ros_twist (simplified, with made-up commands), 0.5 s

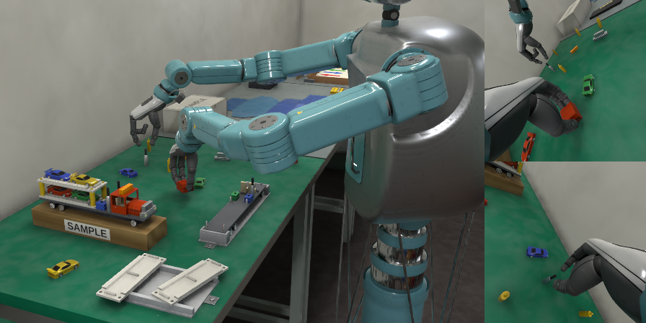R 710 -235 76, 0 1 -100, 98 17 0, 12, tips 15 28 125, 15 66 126, 7 44 74. L 566 -17 40, 0 0 -100, -57 82 0, 31, tips 15 -25 124, 23 -71 125, 6 -71 125. Base. Camera 384 1257 589, 3 -93 -36, -100 -3 1

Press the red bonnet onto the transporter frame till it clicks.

right_twist: {linear: {x: 0.000, y: 0.000, z: 0.000}, angular: {x: 0.00, y: 0.00, z: 0.00}}
right_gripper: {position: 0.012}
right_thumb: {thumb_x: 0.000, thumb_y: 0.000, thumb_z: 0.000}
right_index: {index_x: 0.000, index_y: 0.000, index_z: 0.000}
right_middle: {middle_x: 0.000, middle_y: 0.000, middle_z: 0.000}
left_twist: {linear: {x: -0.209, y: -0.006, z: 0.065}, angular: {x: 0.01, y: 0.00, z: 0.73}}
left_gripper: {position: 0.017}
left_thumb: {thumb_x: 0.000, thumb_y: 0.000, thumb_z: 0.000}
left_index: {index_x: 0.000, index_y: 0.000, index_z: 0.000}
left_middle: {middle_x: 0.000, middle_y: 0.000, middle_z: 0.000}
cmd_vel: {linear: {x: 0.000, y: 0.000}, angular: {z: 0.000}}
